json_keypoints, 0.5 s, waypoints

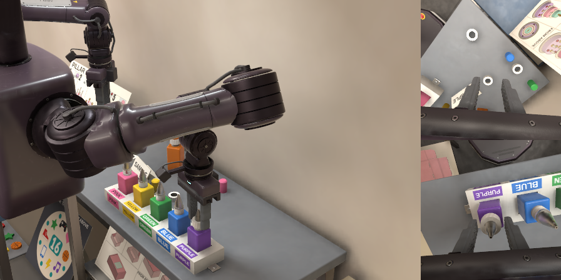R 381 -151 112, 0 0 -100, 11 99 0, 42. L 467 420 187, 0 0 -100, 79 61 0, 34. Base. Camera -328 -1072 920, 56 69 -46, 78 -63 0
{"right": {"points": [381.8, -150.6, 231.8, 378.1, -181.6, 111.9, 384.7, -119.9, 111.8]}, "left": {"points": [467.1, 419.8, 307.1, 488.3, 435.9, 187.1, 445.5, 403.1, 187.2]}, "base": [0.0, 0.0, 0.000]}

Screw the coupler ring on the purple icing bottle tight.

{"right": {"points": [381.2, -150.4, 232.2, 407.1, -167.4, 112.2, 355.1, -133.4, 112.2]}, "left": {"points": [467.1, 420.1, 306.9, 488.3, 436.2, 186.8, 445.5, 403.4, 187.0]}, "base": [-0.1, 0.2, 0.000]}
